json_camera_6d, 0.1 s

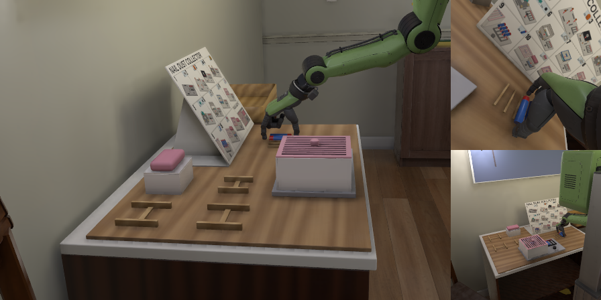R 161 -43 1546, 10 87 49, -98 0 21, 53, tips 15 0 125, 15 93 125, 6 44 74, -10 41 66. Base. Camera 1238, -6 -95 -30
{"arm": {"position": [0.161, -0.043, 1.546], "rotation": [-0.184, 0.500, -0.846, -0.978, -0.004, 0.210], "gripper": 0.053, "thumb": [0.015, 0.000, 0.125], "index": [0.015, 0.093, 0.125], "middle": [0.006, 0.044, 0.074], "ring": [-0.010, 0.041, 0.066]}, "base": [0.000, 0.000, 0.000]}

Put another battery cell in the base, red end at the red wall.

{"arm": {"position": [0.161, -0.043, 1.546], "rotation": [-0.185, 0.501, -0.846, -0.978, -0.005, 0.210], "gripper": 0.049, "thumb": [0.015, 0.004, 0.125], "index": [0.015, 0.088, 0.125], "middle": [0.006, 0.044, 0.074], "ring": [-0.010, 0.041, 0.066]}, "base": [0.000, 0.000, 0.000]}
